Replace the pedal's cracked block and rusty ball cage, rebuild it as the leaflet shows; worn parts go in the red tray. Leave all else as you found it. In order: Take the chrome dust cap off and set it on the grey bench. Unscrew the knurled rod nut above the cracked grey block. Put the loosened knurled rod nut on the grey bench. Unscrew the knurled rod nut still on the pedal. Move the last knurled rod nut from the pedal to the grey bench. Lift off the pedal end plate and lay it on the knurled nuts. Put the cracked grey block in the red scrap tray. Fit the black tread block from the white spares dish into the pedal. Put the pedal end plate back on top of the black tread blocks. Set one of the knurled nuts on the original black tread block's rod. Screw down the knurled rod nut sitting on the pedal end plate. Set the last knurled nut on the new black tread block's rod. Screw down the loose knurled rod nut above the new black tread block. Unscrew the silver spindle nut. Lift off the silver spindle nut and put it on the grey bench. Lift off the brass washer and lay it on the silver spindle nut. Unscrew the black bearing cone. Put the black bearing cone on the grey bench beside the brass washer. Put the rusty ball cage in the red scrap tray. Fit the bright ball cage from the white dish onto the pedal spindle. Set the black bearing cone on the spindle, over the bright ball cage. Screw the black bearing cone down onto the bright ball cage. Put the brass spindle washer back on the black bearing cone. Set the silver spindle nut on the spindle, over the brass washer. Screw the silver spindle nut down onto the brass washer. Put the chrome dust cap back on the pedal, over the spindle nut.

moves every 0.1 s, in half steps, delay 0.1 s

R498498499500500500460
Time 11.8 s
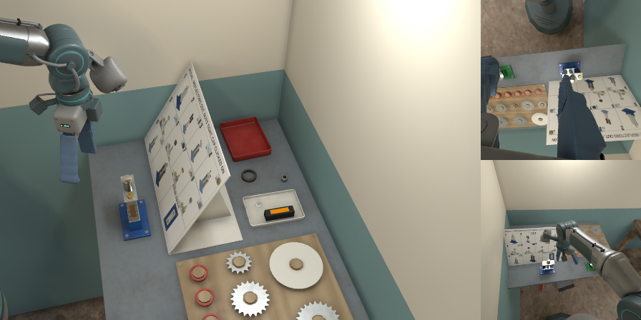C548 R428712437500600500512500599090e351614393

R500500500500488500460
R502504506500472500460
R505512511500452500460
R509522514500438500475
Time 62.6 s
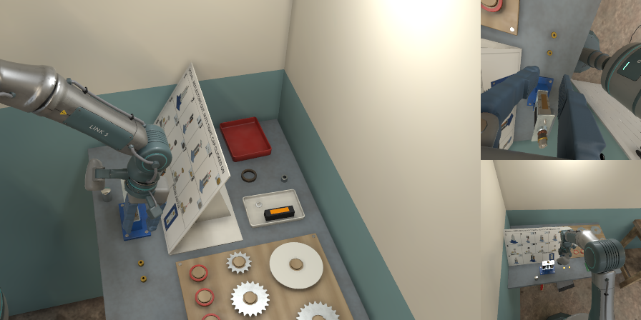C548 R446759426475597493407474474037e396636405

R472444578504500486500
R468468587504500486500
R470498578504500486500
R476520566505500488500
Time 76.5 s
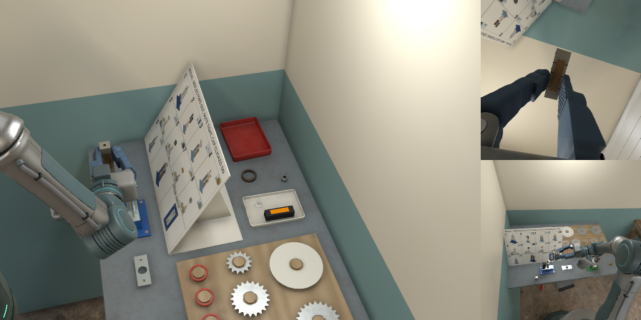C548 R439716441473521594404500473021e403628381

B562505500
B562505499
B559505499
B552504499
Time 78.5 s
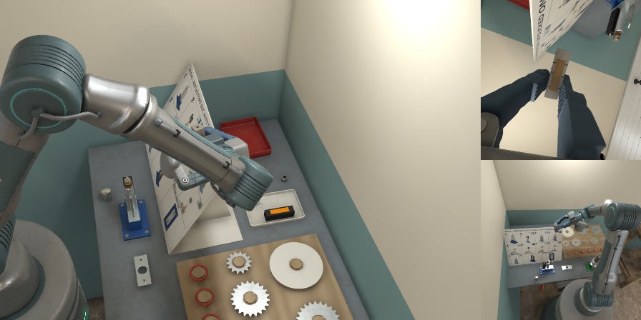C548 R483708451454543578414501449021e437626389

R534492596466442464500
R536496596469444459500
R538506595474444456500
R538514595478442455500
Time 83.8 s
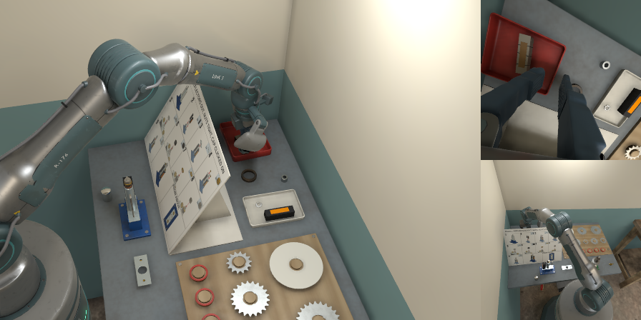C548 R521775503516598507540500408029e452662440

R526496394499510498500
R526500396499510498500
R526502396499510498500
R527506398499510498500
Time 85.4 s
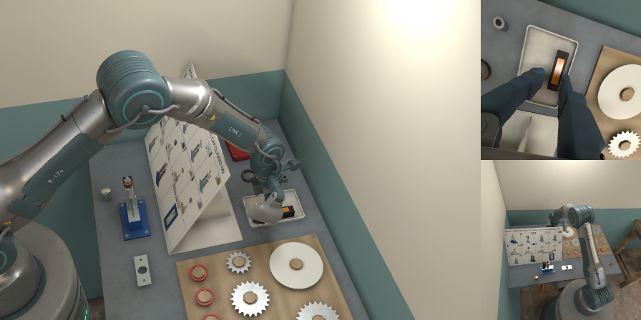C548 R535782455520598505525500403029e460654419

R501518496
R498516501
R495510504
R494504506
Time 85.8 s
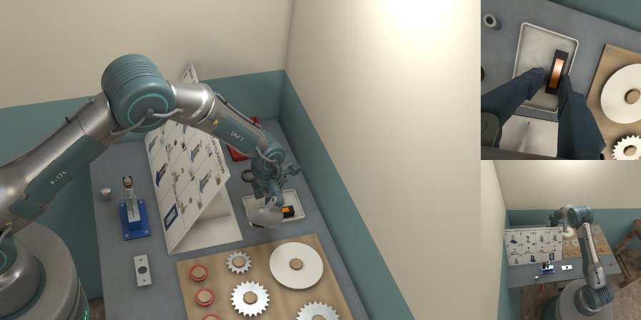C548 R535785455520598505524500403029e461656420

R495504504
R496510501
R499510498
R499506498
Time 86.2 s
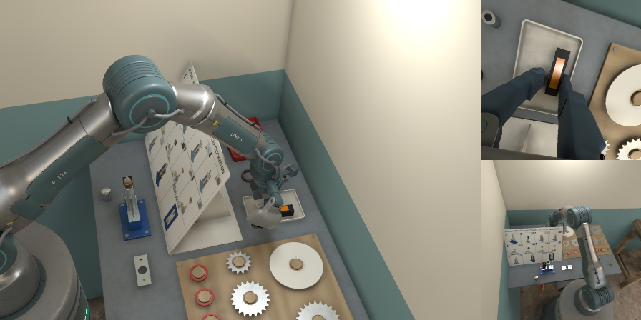C548 R535788456520598505524500403029e462658421

R498502499
hold
hold
R497500497500500500483
hold
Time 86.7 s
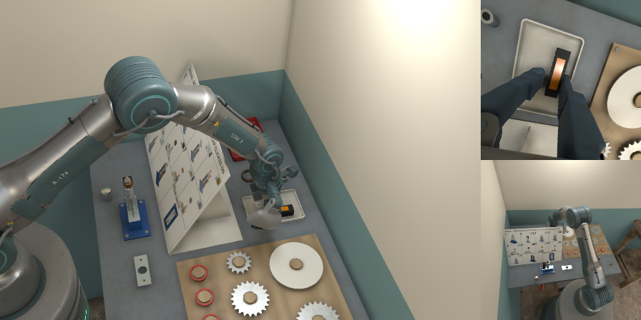C548 R535788456520598505524500403029e462658421

hold
hold
hold
hold
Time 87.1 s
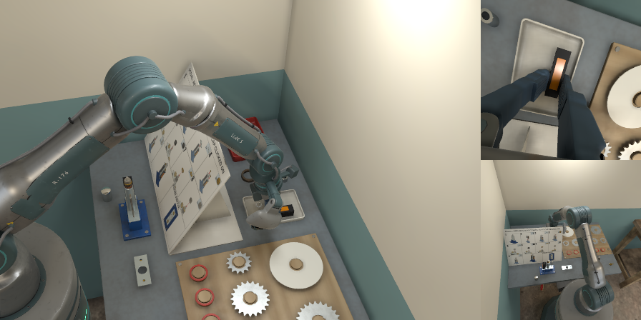C548 R535788456520598505524500403021e462658421

R499498498
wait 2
R498496499
R498490499
R498480499
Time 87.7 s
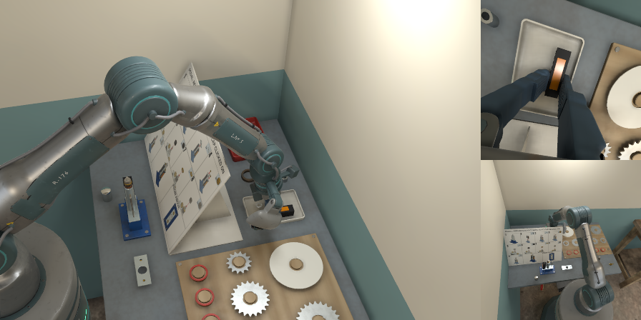C548 R535788456520598505524500403021e462658421

R498466499
R498442499
R497416497
R495392497501502502500
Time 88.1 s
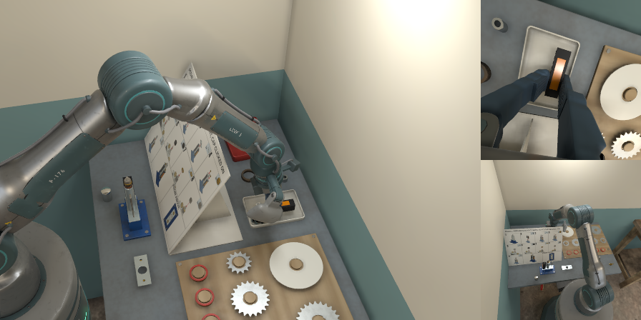C548 R535780456520598505524500403021e460655420

R493378496499504504500
R493370496499506509500
R488368493497510511500
R483370491498514513500
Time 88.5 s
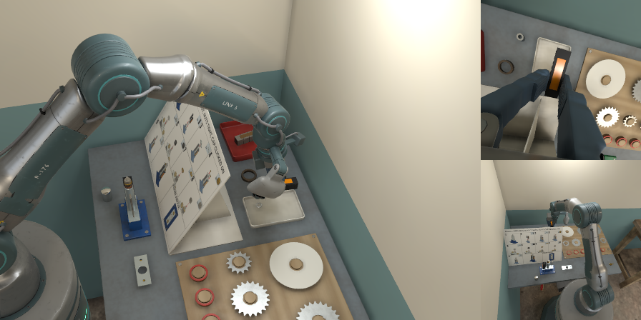C548 R533752455516599503519500402021e450641414

R476370491497516518500
R469372489497522524500
R462374485497528530500
R448380480500538540500
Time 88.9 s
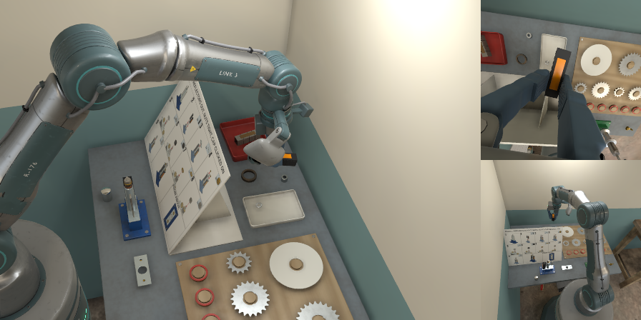C548 R527727453502600500504500400021e445636411

R435388478504544547500
R428410476508550554500
R423432475513554557500
R424456477520554559500
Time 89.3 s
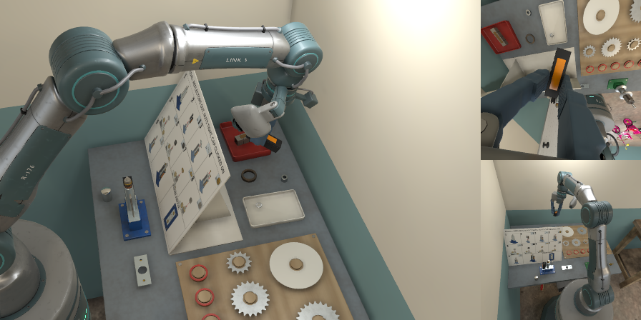C548 R514708449469595510471501404021e447636406

R425470479525554555500
R425486479529556554500
R427496481534556550500
R430508482539554546500
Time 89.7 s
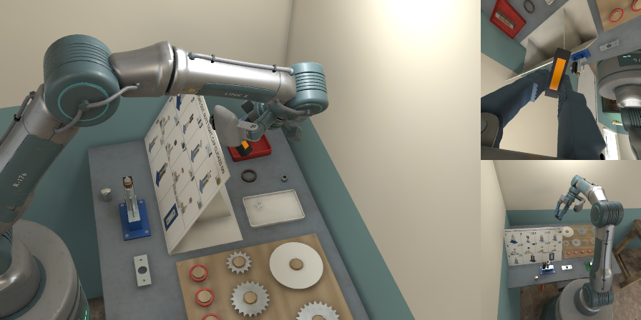C548 R501705445449577538441501420021e445633398

R434518483542554541500
R438526481542552535500
R442530482542550529500
R450530482539544524500
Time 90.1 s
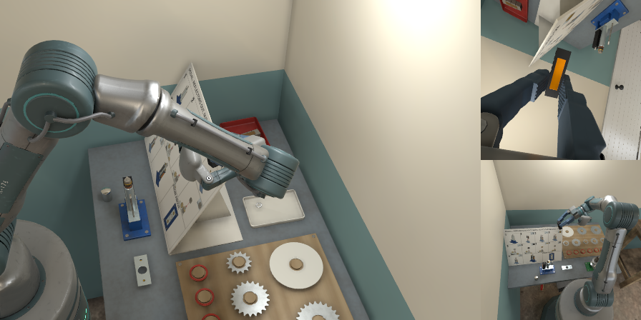C548 R488709442453546575415501447021e440628387

R460528485532536517500
R469524489526528511500
R474520491519520509500
R484512495512510505500
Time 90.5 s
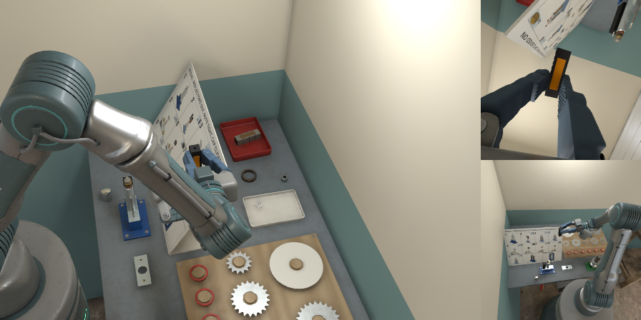C548 R480716439472521594404500471021e441628380

hold
hold
hold
hold
